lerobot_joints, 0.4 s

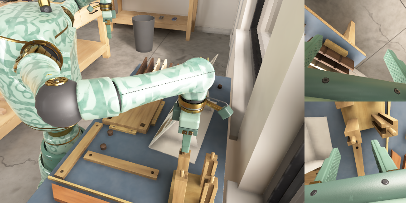R joints 134 70 -124 89 -113 108 6, 479 -474 222, -1 -1 -100, -41 -91 1, 55. L joints 58 87 -24 140 160 -137 106, 295 347 259, 0 0 -100, 0 100 0, 110. Torso joints 292. Base. Camera 297 -881 682, 16 78 -60, 98 -19 0
{"right_j1.pos": 133.6, "right_j2.pos": 69.5, "right_j3.pos": -124.4, "right_j4.pos": 89.4, "right_j5.pos": -113.4, "right_j6.pos": 107.8, "right_j7.pos": 6.0, "right_grip.pos": 50, "left_j1.pos": 57.9, "left_j2.pos": 87.2, "left_j3.pos": -23.8, "left_j4.pos": 140.1, "left_j5.pos": 160.2, "left_j6.pos": -136.7, "left_j7.pos": 106.2, "left_grip.pos": 100, "t1.pos": 292.5, "forward.pos": 0.0, "left.pos": 0.0, "turn_left.pos": 0.0}

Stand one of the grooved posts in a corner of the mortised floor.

{"right_j1.pos": 127.0, "right_j2.pos": 70.3, "right_j3.pos": -123.2, "right_j4.pos": 90.7, "right_j5.pos": -112.1, "right_j6.pos": 100.1, "right_j7.pos": 10.7, "right_grip.pos": 50, "left_j1.pos": 58.0, "left_j2.pos": 87.2, "left_j3.pos": -23.8, "left_j4.pos": 140.1, "left_j5.pos": 160.2, "left_j6.pos": -136.8, "left_j7.pos": 106.4, "left_grip.pos": 100, "t1.pos": 292.4, "forward.pos": 0.0, "left.pos": 0.0, "turn_left.pos": 0.0}
